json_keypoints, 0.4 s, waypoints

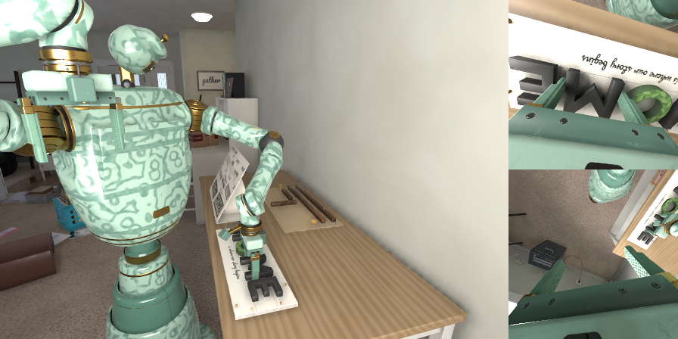R 331 -246 459, 0 0 -100, 0 100 0, 110. L 410 123 31, 0 1 -100, -77 64 1, 91. Base. Camera 824 -423 548, -57 77 -29, 81 59 -1
{"right": {"points": [330.3, -245.0, 578.8, 330.5, -310.6, 459.1, 330.6, -180.6, 458.5]}, "left": {"points": [410.2, 121.8, 150.7, 367.0, 158.3, 31.2, 452.8, 87.7, 30.3]}, "base": [0.0, 0.0, 0.000]}

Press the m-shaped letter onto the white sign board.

{"right": {"points": [330.2, -244.8, 578.8, 330.5, -310.4, 459.2, 330.5, -180.4, 458.5]}, "left": {"points": [409.6, 122.3, 140.1, 371.7, 154.4, 20.5, 447.0, 92.5, 19.8]}}
